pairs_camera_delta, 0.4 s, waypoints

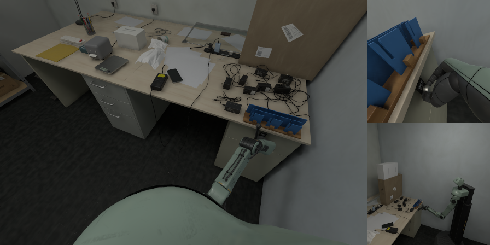R 461 96 914, 19 -20 96, 90 43 -8, 7, tips 20 38 148, 21 75 150, 8 52 81, -14 49 73. Base. Head -18 52. Camera 858, 0 -62 -79

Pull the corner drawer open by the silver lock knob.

position x=-13 y=+23 z=-18 rotation rx=+0.1 ry=+0.0 rz=-0.2 grip=-7 thumb thumb_x=+3 thumb_y=+29 thumb_z=-11 index index_x=+5 index_y=-29 index_z=-11 middle middle_x=+0 middle_y=+1 middle_z=-5 ring ring_x=+0 ring_y=+2 ring_z=-5 | base forward=+0 left=+0 turn_left=+0.0
